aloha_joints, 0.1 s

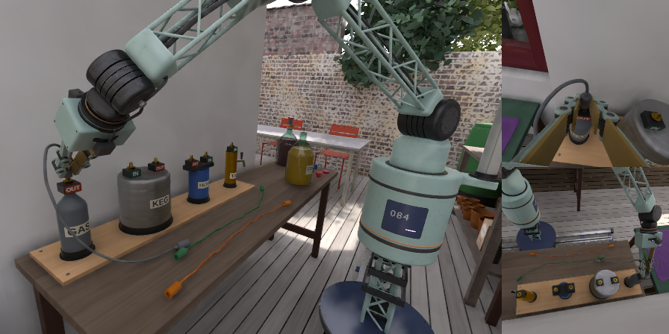R joints 33 57 74 108 -43 -69, 821 -783 995, -1 -77 -64, -100 1 0, 22. Torso joints 145. Base. Camera 1117 -68 1208, -83 -48 -27, -52 85 7
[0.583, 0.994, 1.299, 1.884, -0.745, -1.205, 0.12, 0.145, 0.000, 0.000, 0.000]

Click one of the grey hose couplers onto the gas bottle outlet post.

[0.583, 1.004, 1.300, 1.876, -0.739, -1.191, 0.01, 0.145, 0.000, 0.000, 0.000]
